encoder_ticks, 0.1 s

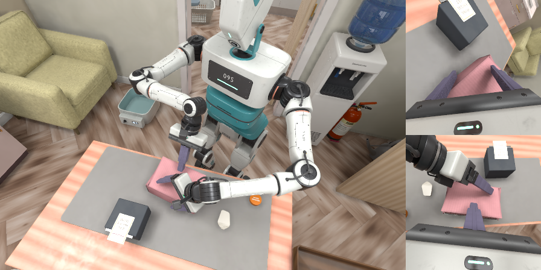R joints 84 10 -77 101 -118 97 73, 482 43 148, 42 9 -90, 23 -97 0, 0. L joints 75 36 -80 81 -78 56 28, 576 50 75, 16 -62 -76, -21 -78 59, 105. Torso joints 367. Base. Camera 749 324 875, -49 -35 -80, -62 78 4
3007,2158,1174,3198,704,3147,2879,0,2907,2454,1138,2968,1159,2686,2367,105,367,0,0,2048

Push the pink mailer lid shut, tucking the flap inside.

2999,2161,1170,3200,698,3140,2880,0,2909,2448,1128,2966,1146,2691,2372,104,367,0,0,2048
